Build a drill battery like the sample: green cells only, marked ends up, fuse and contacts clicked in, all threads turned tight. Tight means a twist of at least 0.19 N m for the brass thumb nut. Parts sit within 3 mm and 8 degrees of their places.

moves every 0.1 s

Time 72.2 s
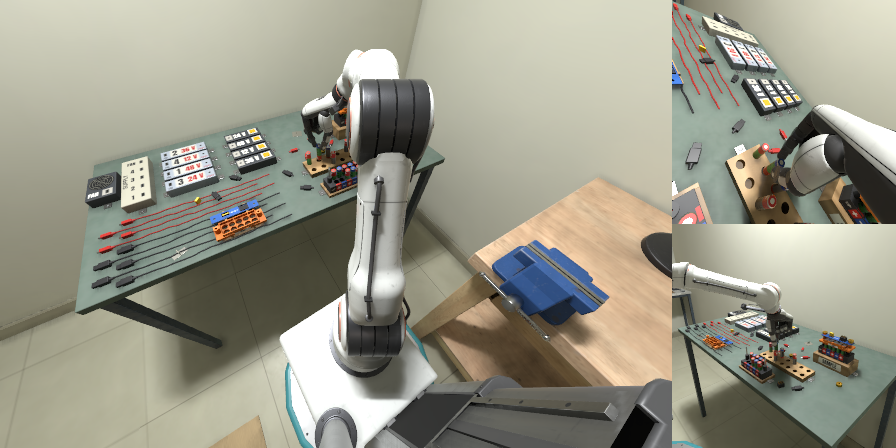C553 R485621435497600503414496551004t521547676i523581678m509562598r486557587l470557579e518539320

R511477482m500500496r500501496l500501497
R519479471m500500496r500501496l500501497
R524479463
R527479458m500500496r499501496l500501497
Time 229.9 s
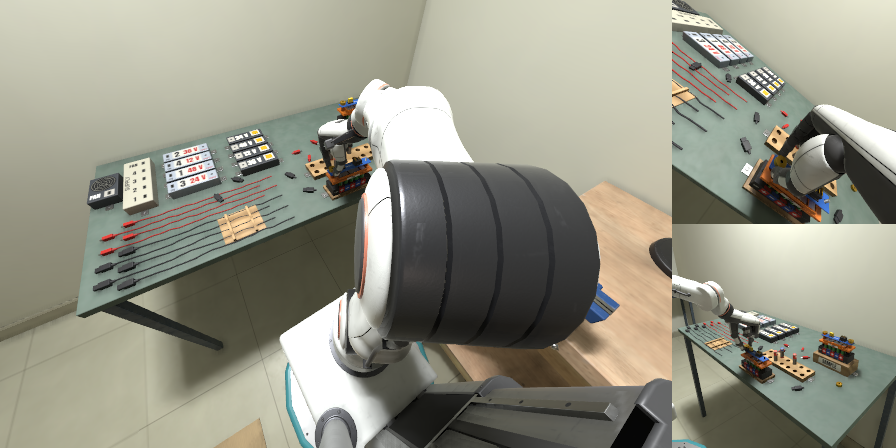C554 R497613392496600507446492584009t522546677i522587678m509564590r486560580l469559573e515525264

Rt498495500i502505500m500499504r500499503l501499503
Rt492498500i507503500m500500504r500500503l501499503
Rt486503500i513497500m500500503r500500503l501500503
Rt484508500i515492500m500500502
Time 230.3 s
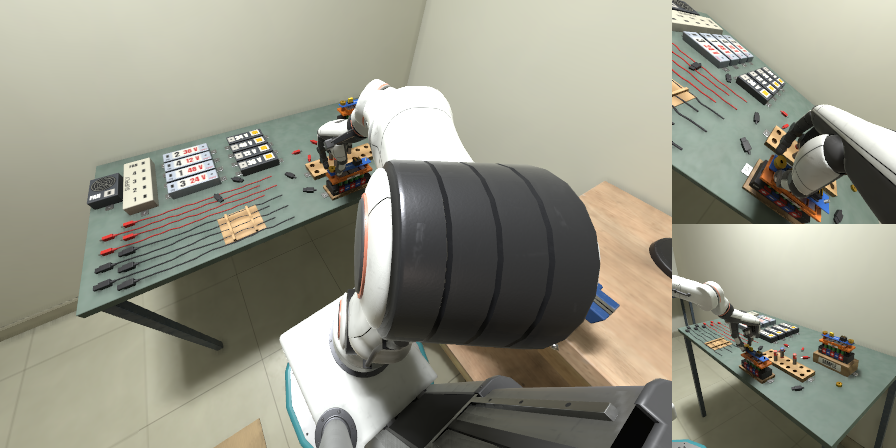C554 R497613393496600507446492584011t510544677i533589678m509564595r486560585l469558577e515525264

Rt490509500i510491500m500500502r500499502
Rt499510500i501491499m500500502l500499501
Rt508513499i495487497r500500501
Rt512515497i493485495m500500501r500500501l501500501
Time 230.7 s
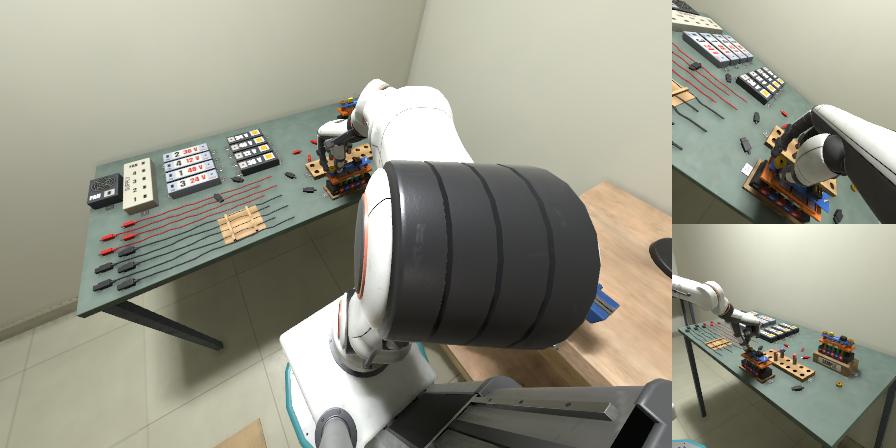C554 R497613393496600507446492584000t505553677i538579678m509564597r486559586l469557578e515525264

Rt513510499i494490497m500500501r500500501l501500501
Rt513509498r500500501
Rt514509498i495490496m500500501l500500501
Rt514510497i494490495
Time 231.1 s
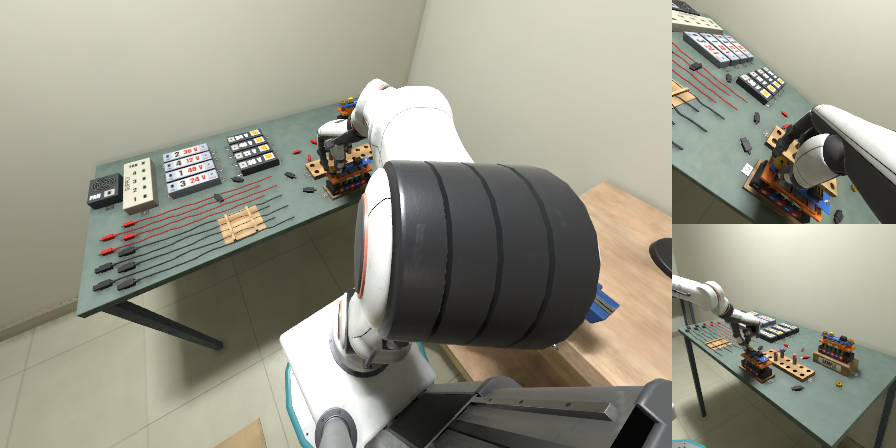C554 R497613392496600507446492584000t508551677i535581678m509564598r486559587l469557579e515525264

Rt515511496i493490494
Rt516513496i493489495
Rt515514496i494488495r500500501
Rt510514495i494486495
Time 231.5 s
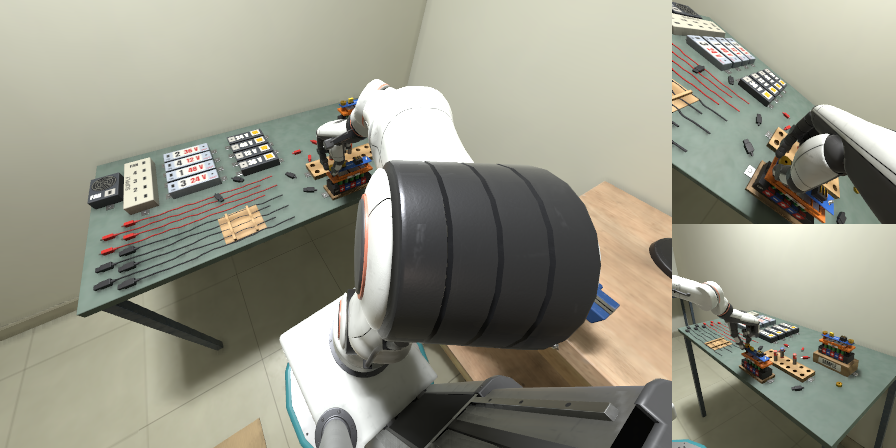C554 R496613392495600506445492583001t521551676i528583678m509564598r486559588l469557579e515525264

Rt507513495
Rt500494501i496505501m500500501
R507502505t497489501i497511501
Rt496488502i498513502
